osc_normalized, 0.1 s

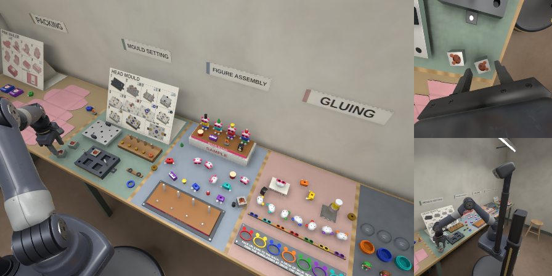R 394 434 864, 0 0 -100, -89 -46 0, 54. Base. Camera 48 -525 1736, 61 29 -74, 43 -90 0

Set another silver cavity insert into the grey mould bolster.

[-0.008, 0.009, -0.028, 0.000, 0.000, 0.000, 0.02, 0.000, 0.000, 0.000]
